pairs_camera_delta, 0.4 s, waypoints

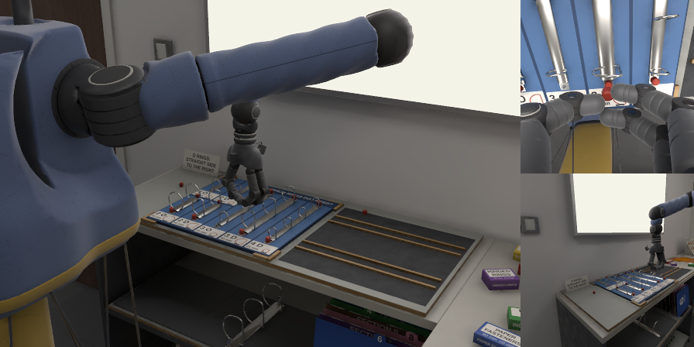R -46 83 1728, -3 95 31, 74 23 -63, 0, tips 0 -14 160, 15 13 162, -15 2 157. Base. Camera 1599, -1 -93 -36

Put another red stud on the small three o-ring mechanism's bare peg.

position x=-75 y=+13 z=+35 rotation rx=+0.1 ry=-0.1 rz=+0.4 thumb thumb_x=+0 thumb_y=+8 thumb_z=-5 index index_x=+0 index_y=-13 index_z=-7 middle middle_x=+0 middle_y=+1 middle_z=+0 | base forward=+0 left=+0 turn_left=+0.0
